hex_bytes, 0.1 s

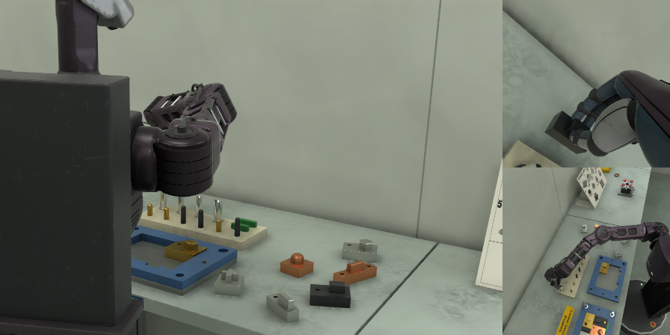R -166 450 1662, 0 100 1, 52 -1 85, 7, tips 12 26 104, 20 45 105, 5 46 105, -8 35 47, -18 35 43. Base. Camera 1371, 1 25 97, 100 -3 0

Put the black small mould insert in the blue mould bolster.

79F73A78F81B7EE6E0FFF800800800800800800800800800800800800800800800800800800
